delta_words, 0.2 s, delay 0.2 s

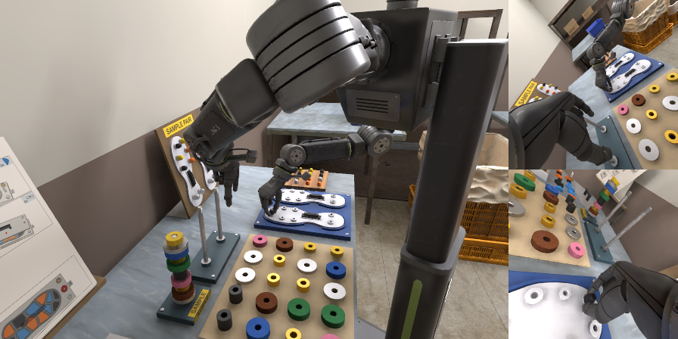R 38 534 870, -1 100 0, -83 -1 -55, 6, tips 11 25 104, 15 49 104, 6 38 53, -9 36 47, -18 35 43. L -62 334 629, 0 100 0, -14 0 -99, 38, tips 13 -5 104, 12 -73 105, 5 -36 63, -9 -33 55, -18 -33 50. Base. Camera 572, -1 40 92, 100 3 0

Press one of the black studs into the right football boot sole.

R right 1 up 4 away 1 tipaway 0 open 5t501497500i499504500m500500499r500499500l500500500 L left 2 away 1 tipaway 0 close 1t500501500i500499500m500500500r500500500l500500500 B500500500
